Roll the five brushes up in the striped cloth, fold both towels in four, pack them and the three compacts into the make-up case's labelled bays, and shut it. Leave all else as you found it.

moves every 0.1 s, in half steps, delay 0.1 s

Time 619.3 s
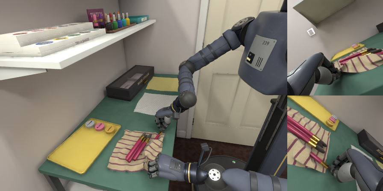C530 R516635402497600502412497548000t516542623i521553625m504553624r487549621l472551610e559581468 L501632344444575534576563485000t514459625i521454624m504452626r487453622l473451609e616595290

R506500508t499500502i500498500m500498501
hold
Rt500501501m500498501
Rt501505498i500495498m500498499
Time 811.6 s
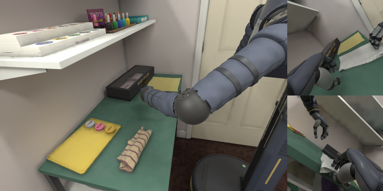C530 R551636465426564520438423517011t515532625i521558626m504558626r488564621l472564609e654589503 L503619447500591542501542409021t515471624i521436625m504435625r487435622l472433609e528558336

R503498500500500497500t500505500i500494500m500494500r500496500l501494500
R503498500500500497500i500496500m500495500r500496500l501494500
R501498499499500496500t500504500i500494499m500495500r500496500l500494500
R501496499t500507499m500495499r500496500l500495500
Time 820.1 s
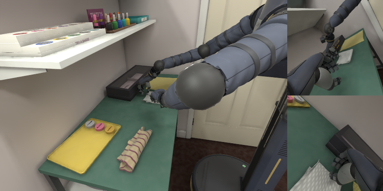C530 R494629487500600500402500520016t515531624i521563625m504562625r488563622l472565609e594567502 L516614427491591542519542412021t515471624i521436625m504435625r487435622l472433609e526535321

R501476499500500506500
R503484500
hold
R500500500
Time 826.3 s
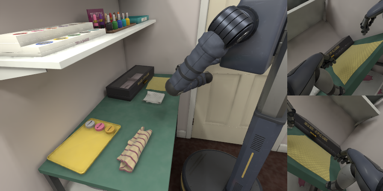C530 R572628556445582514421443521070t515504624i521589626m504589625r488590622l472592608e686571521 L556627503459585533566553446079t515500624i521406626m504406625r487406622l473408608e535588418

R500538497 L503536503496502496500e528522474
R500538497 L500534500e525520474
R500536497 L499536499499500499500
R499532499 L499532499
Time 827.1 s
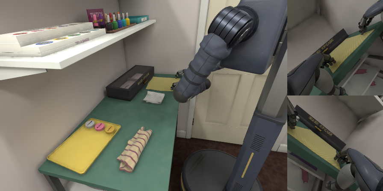C530 R572641556445582514421443521070t515504624i521589626m504589625r488590622l472592608e680578516 L557641503462587531567549444080t515501624i521406626m504406625r487405622l473408608e542592413

hold
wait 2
L500500500
L500502500
R500502500 L500504500
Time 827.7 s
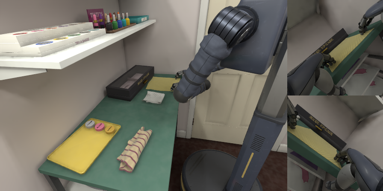C530 R572642556445582514421443521070t515504624i521589626m504589625r488590622l472592608e680578516 L557642503462587531567549444080t515501624i521406626m504406625r487405622l473408608e542592413

L500504500
R500502500 L500504500
R500504500 L500504500
R501504499 L501504499
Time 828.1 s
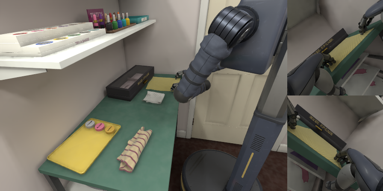C530 R572642556444582514421443520070t515504624i521589626m504590625r488590622l472592608e680578516 L557642503462587531567549444081t515501624i521405625m504405625r487405622l473408608e542592413

R504504496 L504504496499500499500m501501500
R510504493 L510506493
R514502489 L515504487i500502500
R517502486m501497500 L521504484i500503500m500504501
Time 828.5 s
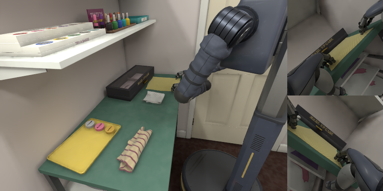C530 R573642555444582515421443521072t515504624i521591625m504592625r488590622l472592608e681578515 L558642502462587531567549444083t515501624i521403625m504402625r487405622l473408608e543593413

R517504486i500498500 L523506483i500504501m500505501
R517504486i500497500m501496500 L523506483i500504501m500506501
R518504484m500496500 L521506482i500505501m500508500
R518504484m500495500 L523506480i500507501m500509500
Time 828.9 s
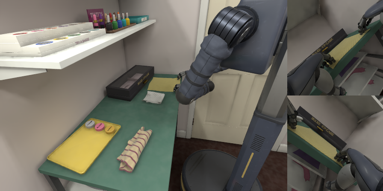C530 R576642552444582515421442520072t515504624i521591625m504591625r488590622l472592608e684578513 L562642499462587531567549444084t515501624i521402625m504401625r487405622l473408608e545594411

R518506484i500496500 L523506480m500509500
R518506484m500495500 L524508481i500508501m500509500
R518506484i500495500 L523508483m500510500
R515506487m500494500 L518506484i499508501
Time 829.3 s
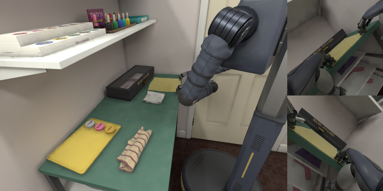C530 R580643549444582515421442520072t515504624i521591625m504591625r488590622l472592608e687578510 L566642496462587532567550445083t515501624i521403625m504402625r487405622l473408608e547595410

R513506490i501495500 L515508487m500511500
R510506493m500493499 L510508490i499508501
Li500509501m500511500
Ri500495501m501492500
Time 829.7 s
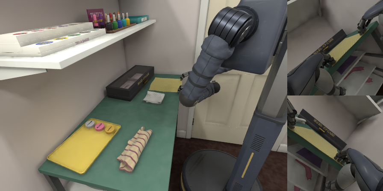C530 R581643548444582515421442520071t515504624i521590625m504591625r488590622l472592608e690578509 L568642495462587532567550445082t515501624i521404625m504404625r487405622l473408608e548595409

Lm500511500
Ri500495501m501492500 Lm500512500
R501502499t500505500i500493500m500498500r500496500l501495501 L503502497t500492500i500502500m500503500r500507500l500506501
R500490500i500495500m500500499 L500492500499500499500t500497500i500502500m500502500r500505500l500501501
R490484504t500505500m500501500r500496500l500496500 L490486507500500500500t500489501i500505501m500504500r500505500
R479482510t500502500i500499500m500499500r500496500l499499499 L480486517503500503500t500496500i500505500m500507500r500504500l499501499
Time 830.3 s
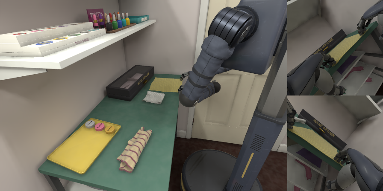C530 R582642548444582515421442521065t515507624i521587625m504589625r488587622l473586610e690577509 L569642495462587531567549444075t515496624i521408625m504406625r487410622l473413610e548596409

R469488514t501510500i500496500m500495500r500496500l499500499 L472492523504500504500r500504500l499502500
R470496516t500501500i500498500m500495500r500499500l499503498 L468498524t500499499m500505500r500504500l499502500
R473502513m500495500l499504498 L470502521503500503500t500498500i500504500m500505500r500503500l499499499e486492514
R480506509l499505498 L477506517504500504500t500494500m500502500l499497498
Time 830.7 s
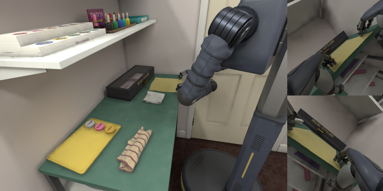C530 R576639550445582514421443521055t515514624i521583625m504586625r488583622l473581611e687577513 L563640499460585533566552445064t515492624i521413625m504413625r487414622l473417611e546594410

R489508506l499504498 L486508511t501484499i500509500m500505500l499496498
R497510503l499504498 L493508504t500498500i500501500m500501500l499496498
R500508500l499504498 L499506501t500504500m500501500l499496498
Rl499504498 L500506500
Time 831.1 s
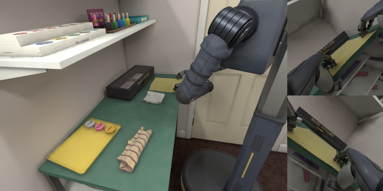C530 R574641552445582514421443521058t515510624i521583625m504584625r488584622l473582611e683578514 L560641502458584535565554446049t516481624i521418626m504417625r487416622l473418611e544594412

R500502500500502500500l499504498
Rl499504498
Rm500499500l499504498
R500502500
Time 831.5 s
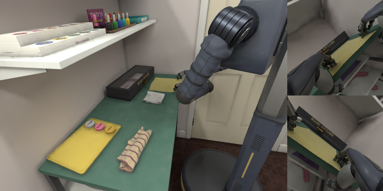C530 R574641552444582515421442521058t515510624i521583625m504584625r488584622l473583611e683579513 L560641502458584535565555447058t515490624i521417625m504416625r487416622l473417611e545594412

R500504500
hold
R499506501m500498500 L499506501
Ri499500500 Lm500501501
hold
R500506500 L500506500
R503504500m501497500 L501506499m501502500
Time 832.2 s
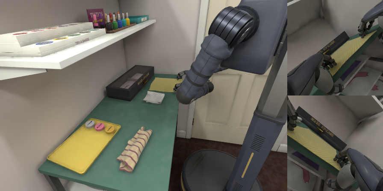C530 R574641552444582515421442521059t515510624i520584625m504584625r488584622l473583611e683579513 L560641502458584535564555447059t515490624i521416626m504416625r487416622l473417611e545594412

R506504500 L504506499i501500499
R510506499i501499500 L508506497
R511504497 L511506497
R511504497m500495500 L514506497i500501500
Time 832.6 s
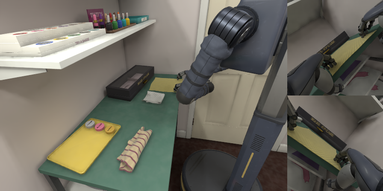C530 R574642551444582515421442521060t515510624i521585625m504586626r488584622l473583611e684579512 L561641501458584535565555447060t515490624i522416625m504414626r487416622l473417611e546594412

R511504497m500494499 L514504497m501506500
R511506497i500497500 L514504497i500502501
R513506496m500493499 L514504497m501508499
R513506496 L516506496i500503501m501509499
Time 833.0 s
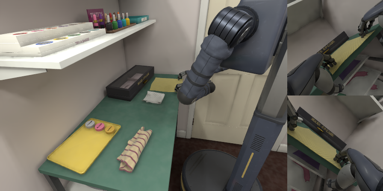C530 R576642551444582515421442521060t515510624i521585625m504586626r488584622l473583611e685578512 L562641501458584535565555447061t515490624i522415625m504412626r487416622l473417611e547594412

R514506497i500497500m500492499 L516506496m501510499
R514506497i500496500 L516506496i499505500m500510499
R513506499m500491499 L516506496m500511498
R513508499 L514506494m500511498
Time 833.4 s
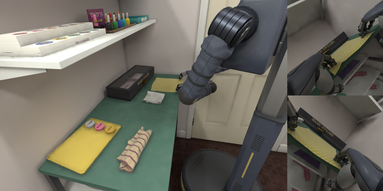C530 R578642550444581515421442521060t515510624i521584625m504586625r488584622l473583611e687578511 L564641500458583535565555447061t515490624i521415626m504413626r487416622l473417611e548595412

R514508497m500491499 L516506493i500505500m500511498
R516508496i499496500 L517506494i500505500m500511498
R516506496m500490499 L517506494m500512499
R514506497 L517506494i500506500m501512499
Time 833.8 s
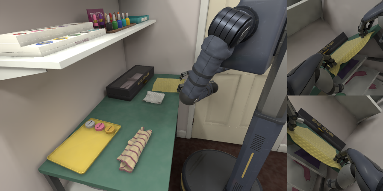C530 R580642550444581515421442521059t515510624i521584625m504585626r488584622l473583611e688578510 L566641500458583536564555447060t515490624i521416626m504415625r487416622l473417611e549595412

R513508499 L514506494
Rm500490498 Li501505499m501512498
Li501503499
R506508500 Li501501500
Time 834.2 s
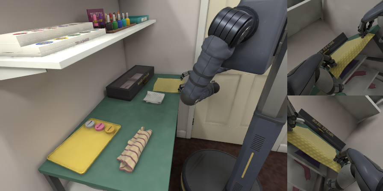C530 R581641549444581515421442521058t515510624i520583625m504584626r488584622l473583611e689577510 L568641499458583536564555447057t515490624i521420625m504415626r487416622l473417611e550595412

Li500497500m500513498
Ri501497499 Li500496501
Rm500490498
Lm501514497
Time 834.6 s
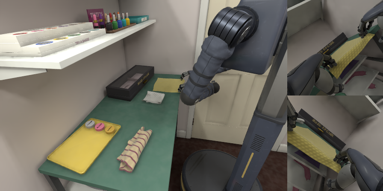C530 R581641549444581515421442521058t515510624i521582625m504584625r488584622l473583611e689577510 L568641499458583536564555447058t515490624i521418625m504415626r487416622l473417611e550595412

Ri500499500
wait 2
Ri500500501 Li499499499
Lm500514497
R506506500499500501500 L504506499499500501500
R503504503501500507500m500491499 L504504499504500507500
R501502504503500511500i500501500 L503502500507500510500
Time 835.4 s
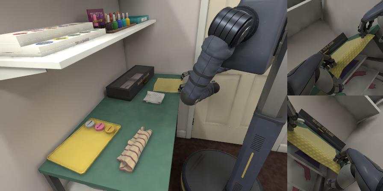C530 R581641549442580515422440521057t515510624i521582626m504582625r488584622l473583611e689578509 L568641500456582536563557447058t515490624i521417625m504418625r487416622l473417611e551595412

R501498504504500516500 L503500500509500511500
R497498506504500516500m500496500 L500502503513500513500m501508499
R490498507504498518500m500504501 L493504510514498517500m500499501
R484500510504496518500m500508501 L489506514516496518500m500490503e533502510
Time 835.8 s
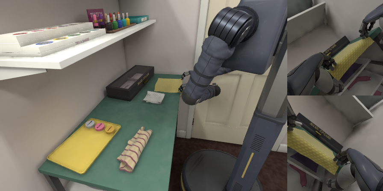C530 R581641550434573517429432518054t515510624i521583626m504575624r488584622l473583611e687582505 L567641500449575542557567452052t515490624i521417625m504429623r487416622l473417611e554596414

R485502513504496518500 L489508514517494520500m500487503e544504507
R483502511503496514500m500505500 L486508514513494515500m500486504e538504507
R480500509501496507500 L477504517506496508500m500483504e520502506
R479498510 L475500517501496501500m500487502
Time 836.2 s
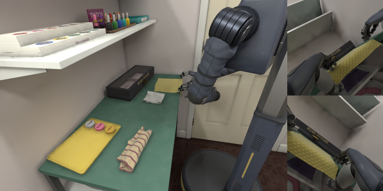C530 R578640552426565517437424515057t515510624i521583626m504582625r488584622l473584611e682585505 L566641503439563547550577461054t515490624i521417625m504425624r487416622l473416611e560596414

R477496509500498500500 L480498511499496499500m500498500
R484496504 L487496507m500502500
L494496503500498500500
hold
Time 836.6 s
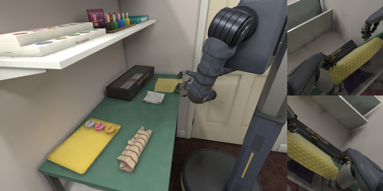C530 R573640554425564516438423513058t515510624i521583626m504584625r488584622l473584611e678585507 L561641506437563545551577463059t515490624i521417625m504415626r487416622l473416611e561596416

hold
hold
hold
hold
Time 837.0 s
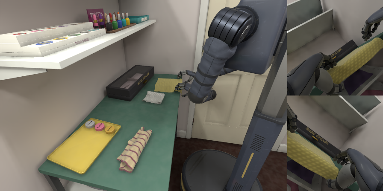C530 R573640554425564516437423513058t515510624i521583626m504584625r488584622l473584611e678585507 L561641506437563545551578463059t515490624i521417625m504416626r487416622l473416611e561596416

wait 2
R506502497500500497500t500505500i500495500m500495500r500495500l500502498 L504502496i500501501m500502500r500506500l500499498
R511504494l500502498 L510504493499500499500t500493499i500504500m500502499r500507500l500504498
R517504491499500496500t500501500i500500499m500499500l499502498 L516504490497500497500t500497500m500504499r500503500l500497499
R517502491499500496500t500507499i500497499m500499500l499498498 L517500489497500494500t500493500r500503500l499504499
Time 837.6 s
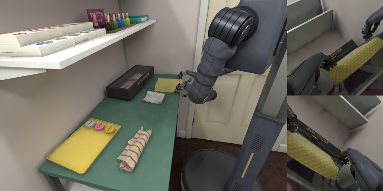C530 R574640553426565516436424513052t515513624i521580626m504580625r488580622l474583611e679585507 L562641505437564545552577463057t515489624i521418625m504418626r487420622l473417610e561596415

R511498494499500493500t500501500i500499500m500499500l499504498 L514496486496500493500t501485498i500508499m500506499r500503500l500505500
R506494494499500493500t500506500i500496500l500498499 L511490483496500493500t500497500i500501500m500501500l500506499
R500488494499502493500t500498500i500500501 L508482483494500492500t500491499i500506500m500503500r500504500l500504500
R499486493499504490500 L507480484493500490500t499508501i501497501m500499501r500497500l500497500
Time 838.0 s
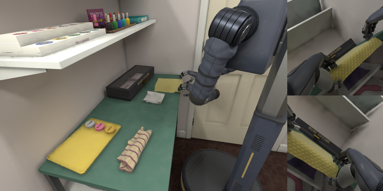C530 R577640552429569515433427515045t515517624i521577625m504579625r488579622l473583609e684582507 L566640501441568543555573460040t516478624i520424625m504422625r487424622l473422609e560597411

R497490494497506486500i500501500 L503486492490500487500
R493498496496506482500t500499500 L499496499489500486500
R492506497497504486500 L496506504491500489500i500499500
R492510500499502493500 L496514504496500493500
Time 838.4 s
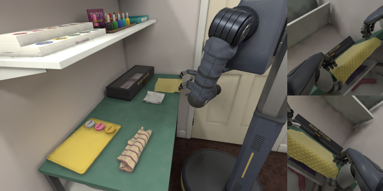C530 R576639551438576516426436519048t515515624i521578625m504579625r488579622l473581609e686580509 L566638500447576538562565455047t515484624i521422625m504422625r487421622l473419609e559598409

R496512499 L496514501
R499508499 L500508500
R500504500 L501504499
R500502500
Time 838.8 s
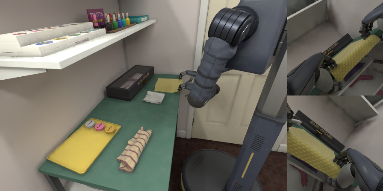C530 R576641551439578516425437520048t515515624i521578625m504579625r488579622l473581609e685581509 L566641500449578537563563455048t515485624i521422625m504422625r487421622l473419609e559598409

hold
hold
R500500500
L500502500
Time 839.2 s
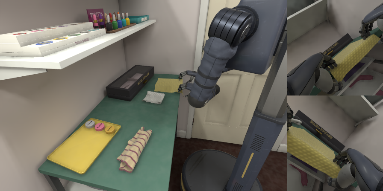C530 R576641551439578516425437520048t515515624i521578625m504579625r488579622l473581609e685581509 L566641500449578537563563455048t515485624i521422625m504421626r487421622l473419609e559598409

R500502500
R500504500 L500504500
hold
R500504500
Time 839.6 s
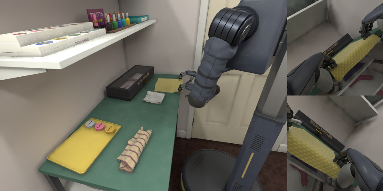C530 R576641551439577516425437520048t515515624i521578625m504579625r488579622l473581609e685581509 L566641500449578537563563455048t515485624i521422625m504421625r487421622l473419609e559598409

Rm501499500 L499504501
R499504501m501498501 L497504500m499502499
R497504500 L496506501
R494504500 L492504503
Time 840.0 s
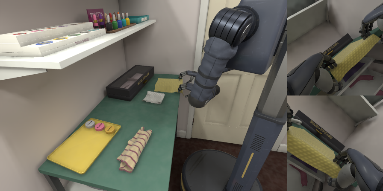C530 R576641551439577516425436519049t515515624i521579625m504579625r488579622l473581609e684581509 L566641500449577537563563455049t515485624i521421625m504421625r487421622l473419609e559598409

R493506501 L489504503m500502500
R492506503 L486506503
R490506501 L483506503m500501501
R490506501m499500501 L482506504
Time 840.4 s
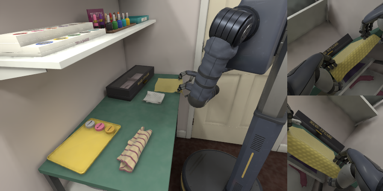C530 R575641551438577517426436519047t515515624i521578625m505577625r488579622l473581609e684581509 L565641501449577537563563455047t515485624i521422625m504423624r487421622l473419609e559598409

R490506501 L482506504
R490508501m499501501 L482508504m500499502
R489508503m500502501 L482508504m500498502
R490506504m500503501 L482508504m500497503
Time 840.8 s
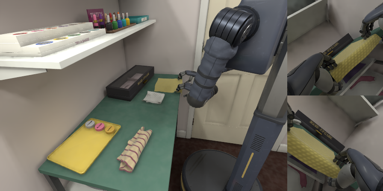C530 R574641551438577517426436519047t515515624i521578625m504576625r488579622l473581609e683582509 L563641501448577537563564455047t515485624i521422625m504424624r487421622l473419609e557597409

R490506504 L479508504
R490506504 L479508504m499497502
R489506503m500502501 L482508504m499497502
Rm500502501 L484506504
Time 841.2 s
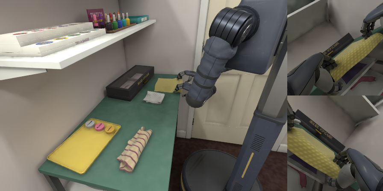C530 R573641552438577516425436519048t515515624i521578625m504578625r488579622l473581609e682582510 L560641502448577537563564455048t515485624i521422625m504422625r487421622l473419609e556597409

R493504501
hold
hold
L494506500m500499500
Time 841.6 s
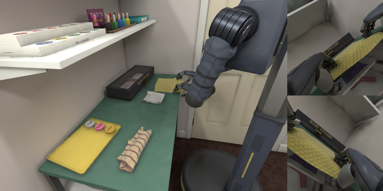C530 R572641552439577516425436519048t515515624i521578625m504579625r488579622l473581609e681582510 L560641502449577537563563455048t515485624i521422625m504421626r487421622l473419609e556597409

hold
R500504503501498510500 L497506503506500508500
R503504503506496525500 L501506507514500520500
R506500503506498525500m500499500 L504500507516500521500
R504494501504498516500 L504492504511500514500m500500499
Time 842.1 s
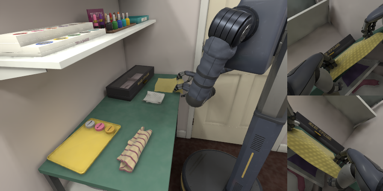C530 R572641552432571517431430517049t515515624i521578625m504580626r488579622l473581609e680584508 L559642503443572541558570458049t515485624i521422625m504420626r487421622l473419609e557597410

R503490503503498511500m500499499 L504490501506500508500m500501499
R501490501501498510500 L503490503504500507500
R501490501500498506500 L501490501503500506500m500501500
R501488501 L501490501
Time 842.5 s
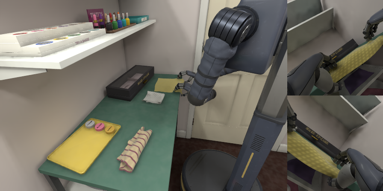C530 R573640553425564517438423515048t515515624i521578625m504579625r488579622l473581609e678586506 L560639504438564545552577463048t515485624i521422625m504421625r487421622l473419609e559597412

R501488501500498500500 L501488501500498500500
R501488501 L500488500
R499488501500498500500 L500488500
R500486500500498500500 L500488500500498500500
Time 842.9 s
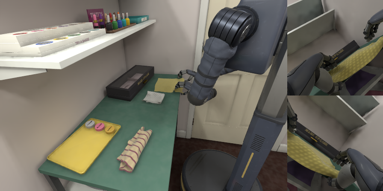C530 R573637553424563516438422514048t515515624i521578625m504579625r488579622l473581609e680585507 L560637504437563545552578463048t515485624i521422625m504422625r487421622l473419609e559597412

R500486500500496500500 L500486503
R501488501501496499500 L501486501499498499500
R501486501500496497500 L500486500499498499500e493498504
R500486500500496497500 L500488500499498499500
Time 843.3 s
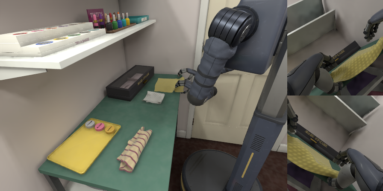C530 R573634553424563515438423512048t515515624i521578625m504579625r488579622l473581609e681583508 L560634504436564544552577464048t515485624i521422625m504422625r487421622l473419609e559597412

R500490500 L499492501
R500496500500498500500 L499496501
hold
hold
